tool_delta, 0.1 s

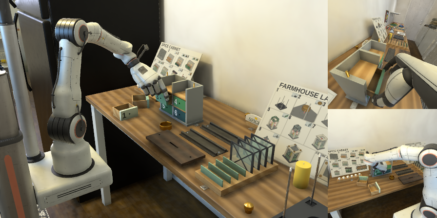R -30 579 1549, 36 91 22, 53 0 -85, 63, tips 21 9 177, 22 124 178, 9 64 89, -14 62 79, -31 60 72. Base. Camera 694, -1 39 92, 100 2 0

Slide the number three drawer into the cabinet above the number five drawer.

R505500502500505500485t502526498i501474498m500499500r500500500l501500500 B500500500
